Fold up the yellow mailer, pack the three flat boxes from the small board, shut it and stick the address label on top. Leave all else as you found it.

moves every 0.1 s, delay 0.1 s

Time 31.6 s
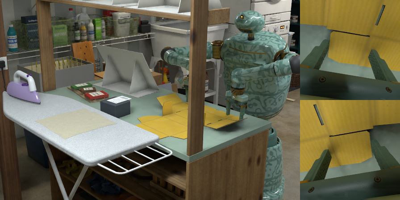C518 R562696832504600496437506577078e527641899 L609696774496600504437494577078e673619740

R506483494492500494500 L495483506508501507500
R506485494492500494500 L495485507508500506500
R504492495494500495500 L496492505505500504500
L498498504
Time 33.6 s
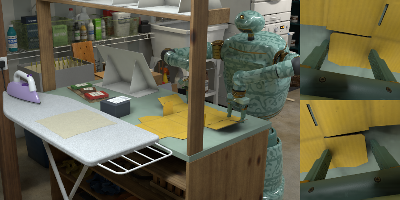C518 R563699831503600496438505578076e528643898 L610699771496600504439495579077e674620740

R502497499 L499495503
R501497499 L499491502501500501500
R502498498 L498489503503500502500
L498486503505500504500
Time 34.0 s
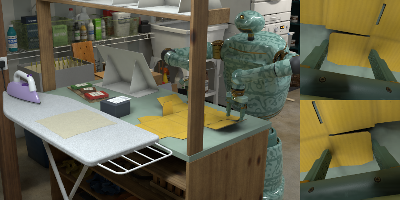C518 R564698831503600496438505578077e528643897 L609697772496600504438495579076e673619740

L497484504506500505500
R502500499 L496483505507500506500
L497485505507500506500
L499491503505500503500
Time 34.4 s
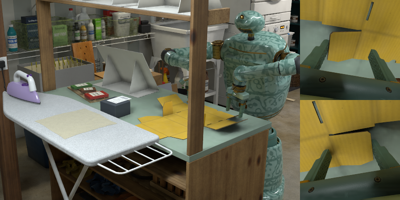C518 R564698830503600496438505579077e528643896 L608691774490599512439484578076e678619739

L499496502502500501500
L500499501
hold
R500499501499500500494 L502500498500500500494
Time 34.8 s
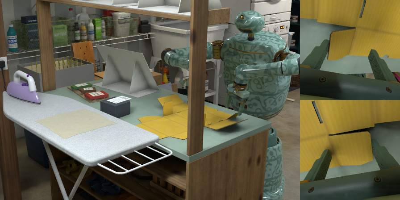C518 R564698830503600496438505578076e528643896 L607688775487598516440479577076e680620739

R495495504493500495500 L508502489
R490493508488500491485 L513506481500500500490
R490495510491501493500 L512516484
R493499508497500497486 L509523490500500500486e506508499
